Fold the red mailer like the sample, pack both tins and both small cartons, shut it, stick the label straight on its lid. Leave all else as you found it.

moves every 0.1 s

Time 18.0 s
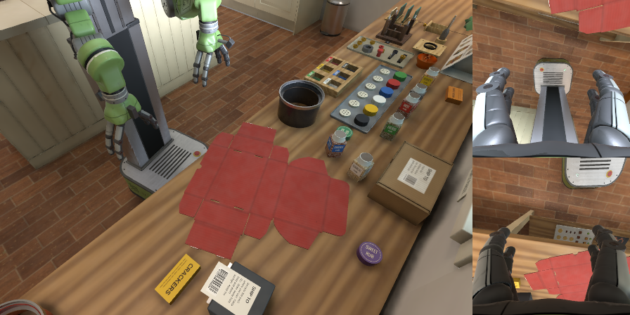C550 R422645386500600500551500586126t518426647i518574647m482574647r482426647e384610447 L476636461500600500449500414126t518574647i518426647m482426647r482574647e440600523

R499499501 L499499501
R499496501 L499497501
R500490501e500491500 L499491501e500491500
R500484501e500485500 L499484501e500485500
R499482501e500483500 L500481501e500482500
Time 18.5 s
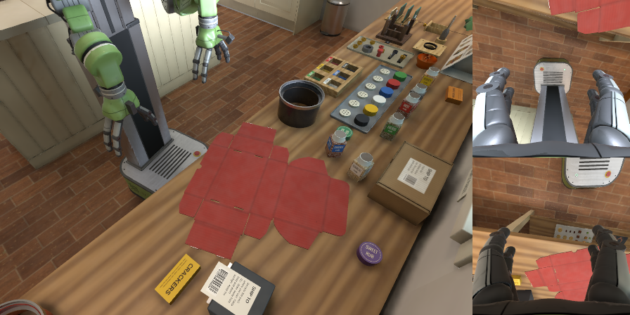C550 R422640386500600500551500586126t518426647i518574647m482574647r482426647e384606447 L476631460500600500449500414126t518574647i518426647m482426647r482574647e440597523

R499487501e500487500 L499487501e500487500
hold
hold
hold
L500499501
hold
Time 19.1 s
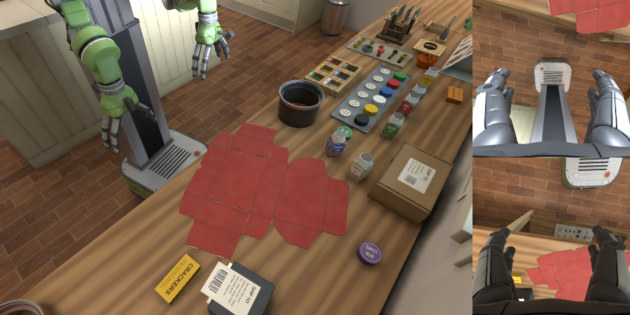C550 R422638386500600500551500586126t518426647i518574647m482574647r482426647e384603447 L476629460500600500449500414126t518574647i518426647m482426647r482574647e440594523

B500498500
B502492501
B504482503
B506470505
B508459507
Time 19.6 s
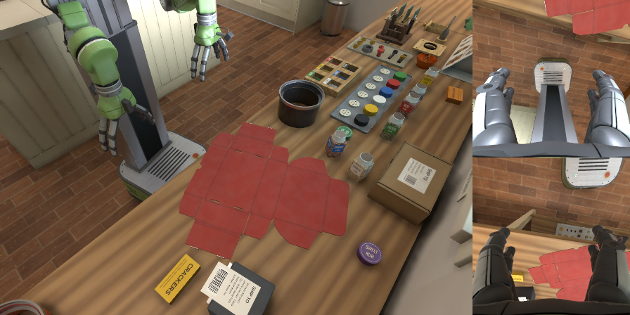C550 R421637382500600500551500586126t518426647i518574647m482574647r482426647e382603441 L475629456500600500449499414126t518574647i518426647m482426647r482574647e438594517

B510450508
B512445509
B512441509
B513439510
B512440510
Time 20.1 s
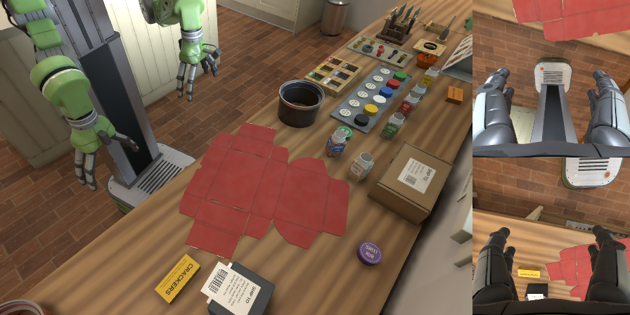C550 R415638354500600500548500588126t518426647i518574647m482574647r482426647e375603413 L466629430500600500452500412126t518574647i518426647m482426647r482574647e428594491

B512443509
B511448508
B509455507
B507464506
R500498504 B505474504
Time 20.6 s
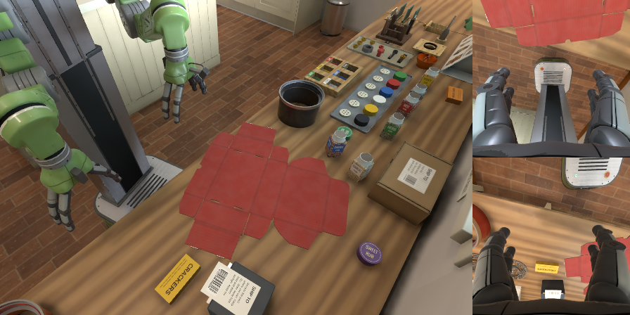C550 R410639329500600501545499589126t518426647i518574647m482574647r482426647e369603388 L460629406500600501455501411126t518574647i518426647m482426647r482574647e420594467

L500499505 B503485502
hold
hold
hold
hold
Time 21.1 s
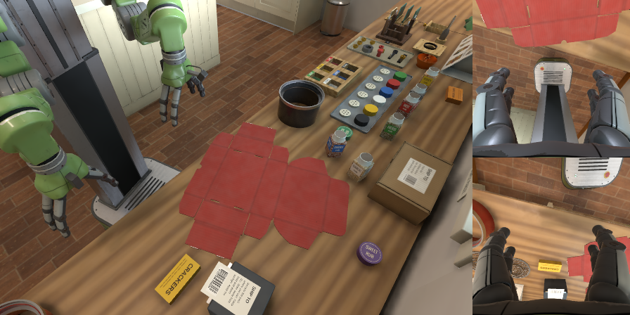C550 R410638327500600500545500589126t518426647i518574647m482574647r482426647e368603385 L459629405500600500455500411126t518574647i518426647m482426647r482574647e418594464

hold
hold
hold
hold
hold
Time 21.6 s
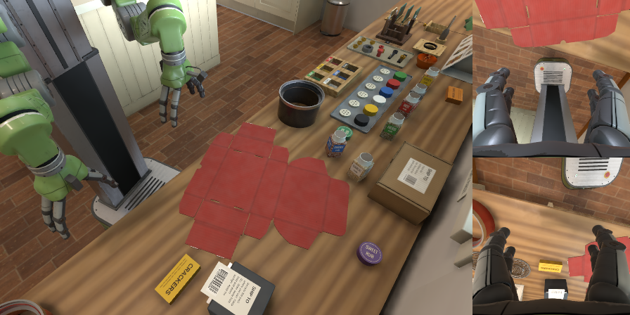C550 R410638326500600501545499589126t518426647i518574647m482574647r482426647e368603384 L459629404500600500455500411126t518574647i518426647m482426647r482574647e418594463

hold
L500500502
L502502502501499499500
L504504503502499497500
L507506505503498495500
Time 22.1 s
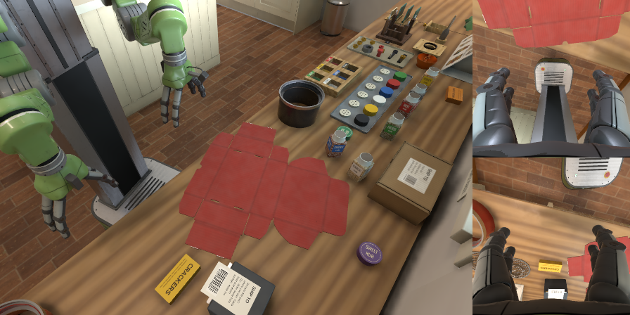C550 R410638326500600500545500589126t518426647i518574647m482574647r482426647e368603384 L460629405501600501456501410126t518574647i518426647m482426647r482574647e418594463

L510508508505497493500
L513509510506496492500e498502501
L516510511506496490500e498502502
L519512512507496488500e498503502
L521513512507496486500e497506502
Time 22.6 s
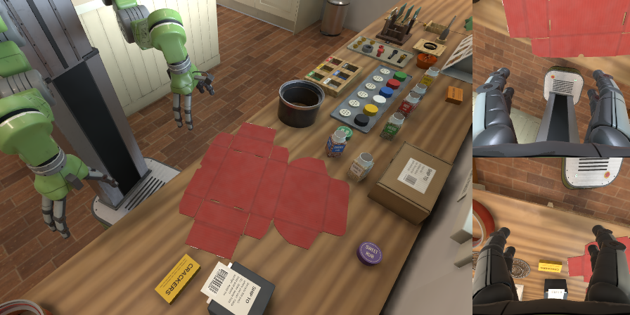C550 R410638326500600500545500589126t518426647i518574647m482574647r482426647e368603384 L468635410516598513463518409126t518574647i518426647m482426647r482574647e418596464

L524512512507496484500e497506502
L526511511507496482500e497507502
L528509510506497480500e497507502
L532505508505498477500e497508503
L536499507504500475500e497508503
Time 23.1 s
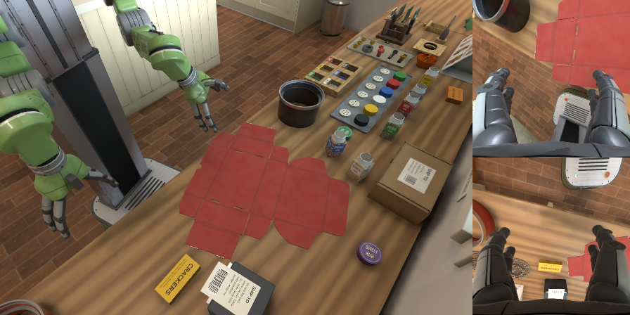C550 R410638326500600500545500589126t518426647i518574647m482574647r482426647e368603384 L484640415545585526478538410126t518574647i518426647m482426647r482574647e417599465

Re500499500 L541492504503501474500e498508502
L544486502502503473500
L543481498502506472500e499506502
L541478492501508471500e499504503
L499499501500500500500e500500500
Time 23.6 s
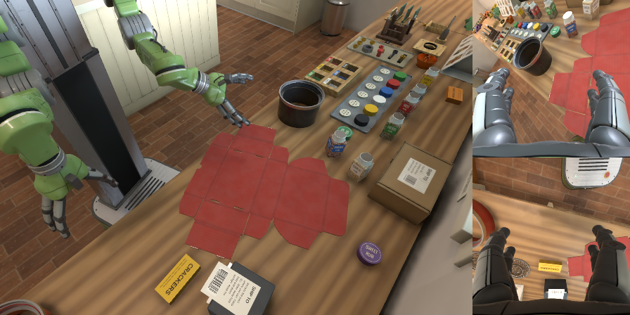C550 R410638326500600500545500589126t518426647i518574647m482574647r482426647e368603384 L507632414580554524494549413126t518574647i518426647m482426647r482574647e416602465

hold
hold
hold
hold
R503500500
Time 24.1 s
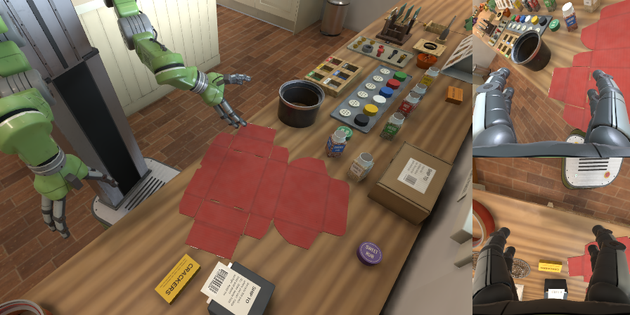C550 R410638326500600500545500589126t518426647i518574647m482574647r482426647e368603384 L502634415574562526491548413126t518574647i518426647m482426647r482574647e416602465

R520505499500499500500e509501491
R540510497500498500500e518500483
R551512495499497500500e524499479
R554512495499497499500e528497479
R553512495499497499500
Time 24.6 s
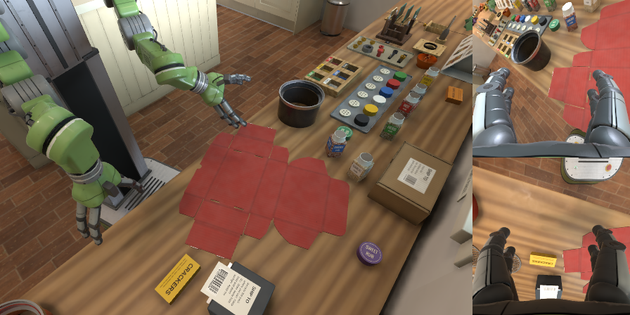C550 R429643324499600501542500591126t518426647i518574647m482574647r482426647e377602376 L502634415574562526491548413126t518574647i518426647m482426647r482574647e416602465

R549510496499497499500
R531506498
R512502500
hold
hold
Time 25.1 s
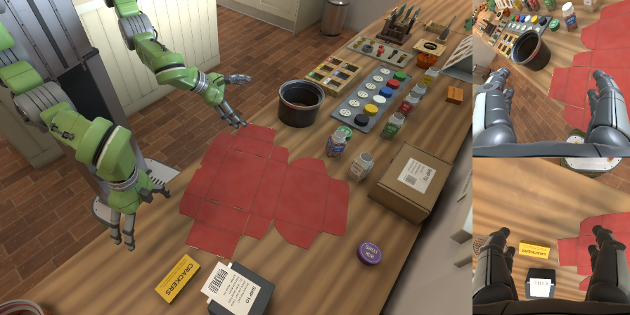C550 R443646323499600500539500592126t518426647i518574647m482574647r482426647e386603371 L502635415574562526491548413126t518574647i518426647m482426647r482574647e416602465

hold
hold
hold
L502499501500500499500
L504498501501501497500
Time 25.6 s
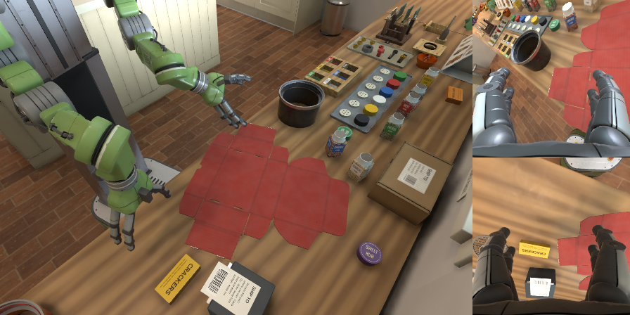C550 R443646323500600500539500592126t518426647i518574647m482574647r482426647e386603371 L502634415574562526491548413126t518574647i518426647m482426647r482574647e416602465

L507497500502503495500
L510496499502504493500
L513495499503505492500
L516494498504506490500
L518492495504507488500
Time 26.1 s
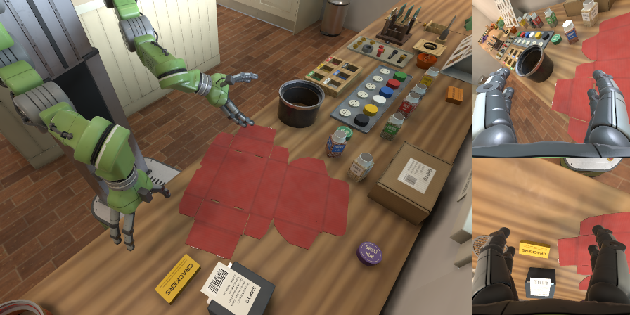C550 R443646323500600500539500592126t518426647i518574647m482574647r482426647e386603371 L509632415583551524491553416126t518574647i518426647m482426647r482574647e416605465

L518491493504509487500e500504502
L518491490505511486500e499503503
L517492487506513486500e499504503
R499499501 L515493482507515485500
L512495477507518485500
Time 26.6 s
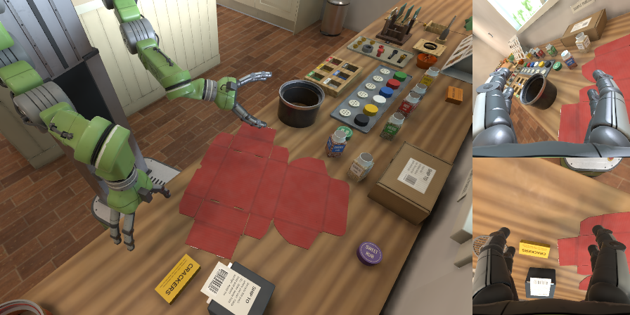C550 R443646323500600500539500592126t518426647i518574647m482574647r482426647e386603371 L519627408596527510489564424126t518574647i518426647m482426647r482574647e416607466

L508498473508520486500
L504502469508522487500
L499507465509524488500
L492514461509527490500
L486521460509528493500
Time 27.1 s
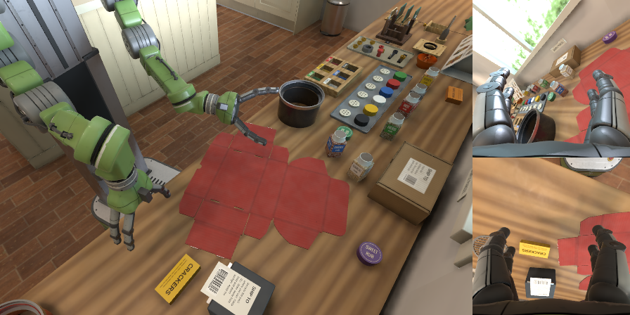C550 R443646323500600500539500592126t518426647i518574647m482574647r482426647e386603371 L520629389596507474478578441126t518574647i518426647m482426647r482574647e416612468

L482526462508529496500
L482527467504528500500e500506503
L485525473499526506500
L490519479495524511500
L493512484493522513500
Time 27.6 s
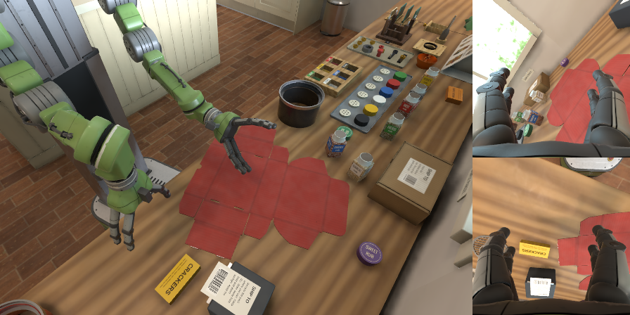C550 R443646323500600500539500592126t518426647i518574647m482574647r482426647e386603371 L512642372574511434452578460126t518574647i518426647m482426647r482574647e416616469

L493508484496522513500e509504497
L489505481503524508500e513502493
Re501500499 L483505477512527501500e517499489
L479504475518529493500
L478506479523531488500
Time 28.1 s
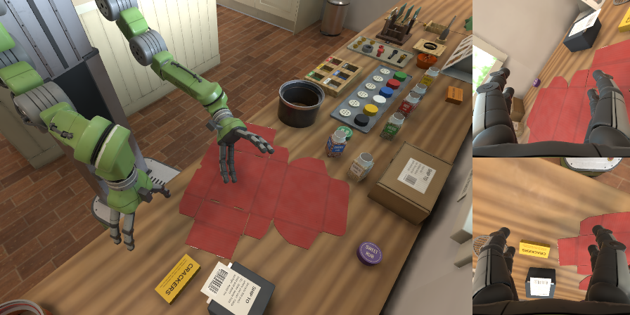C550 R443646323500600500539500592126t518426647i518574647m482574647r482426647e386603371 L505646360538526411435576494126t518574647i518426647m482426647r482574647e423616465

L478509486525531485500
L482511496526530485500
L486513506526528486500
L492512515526526487500
L497511522526524488500
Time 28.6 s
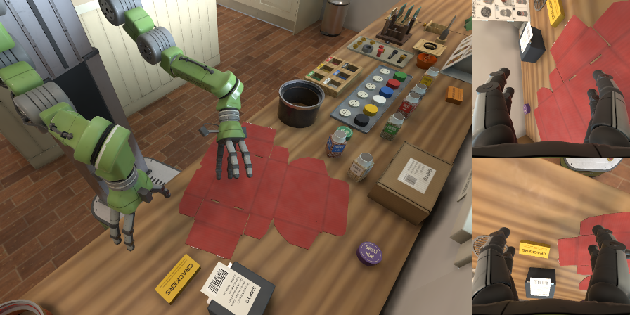C550 R443646323500600500539500592126t518426647i518574647m482574647r482426647e386603371 L496654359505560420468576556126t518574647i518426647m482426647r482574647e433610458

L501509527526523489500
L505506532526521490500
L508502535525519491500
L511499537524517492500
L512496537523515493500
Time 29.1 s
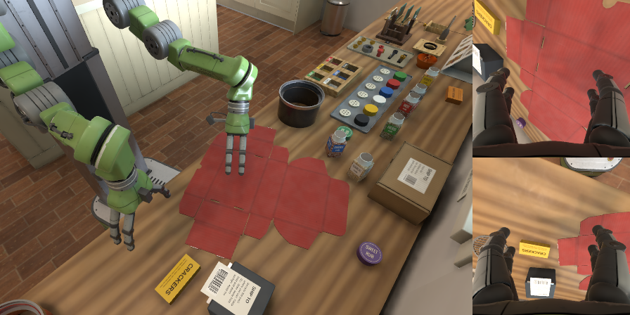C550 R443646323500600500539500592126t518426647i518574647m482574647r482426647e386603371 L498658377495589455505546589126t518574647i518426647m482426647r482574647e440602453

L513493536521513494500
L513491534519511495500
L513489531517510495500
L511489528515509496500
L509489524513507497500
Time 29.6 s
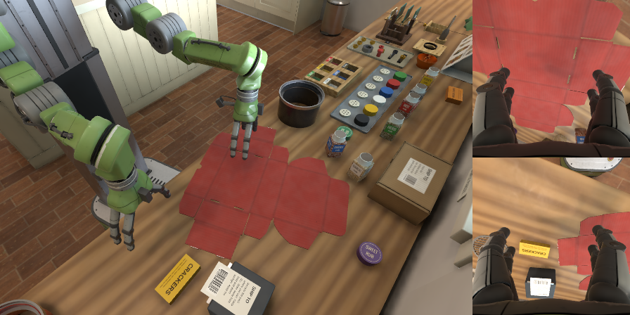C550 R443646323500600500539500592126t518426647i518574647m482574647r482426647e385603371 L505654395497599486526514596126t518574647i518426647m482426647r482574647e445596450

L508490520511505497500
L506492515508504498500
L504495511506503499500
L502496506
hold
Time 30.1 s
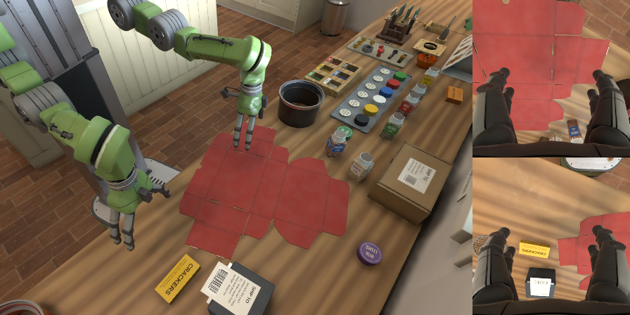C550 R443646323500600500539500592126t518426647i518574647m482574647r482426647e385603371 L508651402500600500532500595126t518574647i518426647m482426647r482574647e447593449

hold
hold
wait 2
L498499502
hold
L499499501
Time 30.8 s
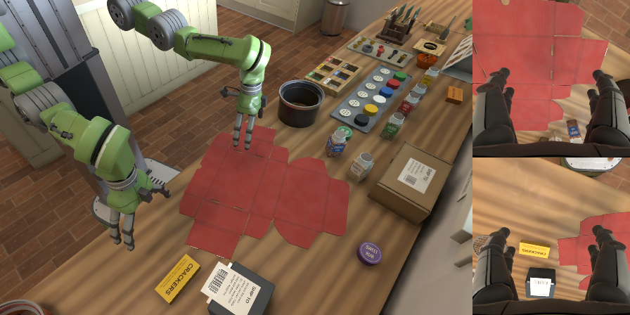C550 R443646323500600500539500592126t518426647i518574647m482574647r482426647e385603371 L508650402500600500532500595126t518574647i518426647m482426647r482574647e446593449

hold
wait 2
R499500500
R499501499498498500500
R498503497496497501500
R498505495494496502500
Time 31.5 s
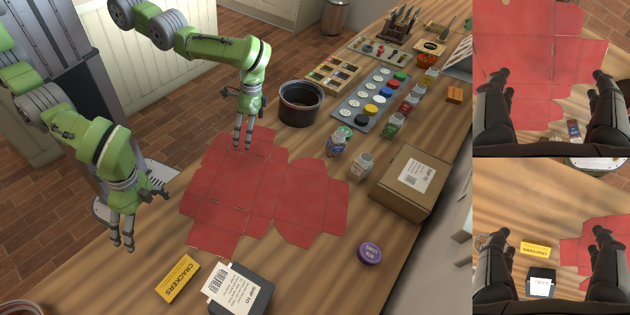C550 R443647322499600497537503593126t518426647i518574647m482574647r482426647e385604372 L508650402500600500532500595126t518574647i518426647m482426647r482574647e447593449

R498506493492495503500
R498507491490493503500
R498508489488491504500
R499508487486490504500
R500507486484489504500
